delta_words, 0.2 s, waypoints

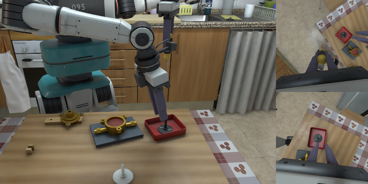R 73 377 605, 25 97 9, 37 0 -93, 28. L 114 233 852, 0 100 0, -35 0 -94, 28. Base. Camera 484, 0 45 89, 100 0 0

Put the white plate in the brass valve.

R left 28 near 42 ccw 2 L up 1 close 28 B500500500
